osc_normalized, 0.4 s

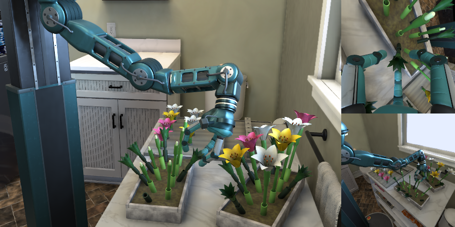R 563 129 130, -41 -28 -87, -87 42 27, 56, tips 0 -36 152, 31 18 152, -31 18 152. Base. Camera 1206 -621 585, -67 67 -32, 71 71 0

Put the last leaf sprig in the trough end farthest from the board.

[0.022, 0.149, 0.210, 0.034, -0.053, -0.014, 0.25, 0.000, 0.000, 0.000, 0.000, 0.000, 0.000, 0.000, 0.000, 0.000, 0.000, 0.000, 0.000]
